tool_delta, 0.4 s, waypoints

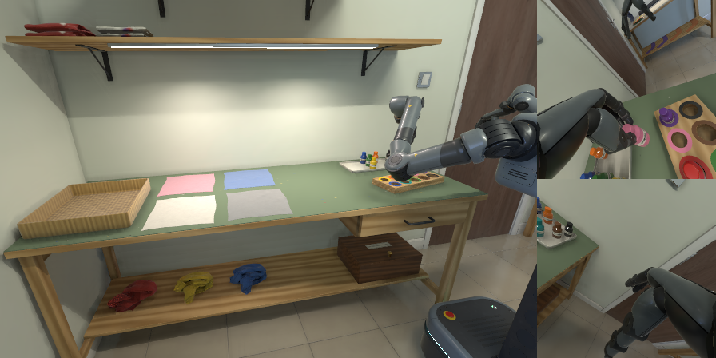R 1096 284 1331, 0 100 0, -17 0 98, 96, tips 17 -13 122, 29 106 123, 6 107 125, -18 107 121. L 686 315 1300, 0 100 1, -79 1 -61, 14, tips 17 -32 124, 25 -61 124, 6 -62 125, -14 -43 56. Base. Camera 489, -1 36 93, 100 2 0

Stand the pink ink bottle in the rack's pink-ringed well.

R500500499500500500500 L560521534500501520486t502482494i499508497m500510495r500501500
